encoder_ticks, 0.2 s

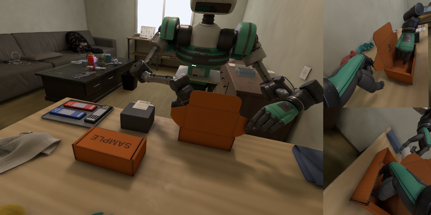R joints 55 20 -55 89 63 -66 -49, 514 51 17, 25 2 -97, -6 100 0, 26, tips 14 18 124, 14 75 125, 6 44 73, -10 41 64, -22 40 58. L joints 32 37 -5 93 83 -75 -30, 551 227 106, 1 -40 -92, -70 65 -29, 27, tips 15 -18 124, 15 -76 125, 6 -43 74, -10 -40 66, -21 -39 60. Torso joints 213. Base. Camera 1093 17 412, -86 -19 -46, -26 96 8
2669,2274,1421,3066,2770,1302,1496,26,14,18,124,14,75,125,6,44,73,-10,41,64,-22,40,58,2416,2475,1993,3106,2991,1193,1705,27,15,-18,124,15,-76,125,6,-43,74,-10,-40,66,-21,-39,60,213,0,0,2048

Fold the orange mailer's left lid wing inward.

2664,2271,1417,3045,2774,1310,1478,25,15,19,124,15,75,126,6,44,73,-10,41,65,-21,40,58,2329,2491,2023,3221,2948,1240,1812,27,15,-18,124,15,-75,125,6,-43,74,-10,-40,66,-21,-39,60,212,0,0,2048
